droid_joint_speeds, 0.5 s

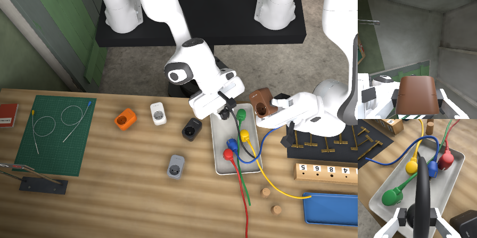R joints 48 39 -15 109 -38 -11 44, 613 112 85, 54 40 -74, 59 -80 -1, 33. L joints -9 38 3 103 104 116 -46, 683 222 274, 0 -86 50, 0 50 86, 49. Camera 1069 51 1083, -39 -10 -92, -4 100 -9

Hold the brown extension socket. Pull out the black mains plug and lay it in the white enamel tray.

[0.07, 0.12, -0.08, -0.04, 0.06, -0.09, 0.00, 0.35, 0.00, 0.00, 0.00, 0.00, 0.00, 0.00, 0.00, 0.51]
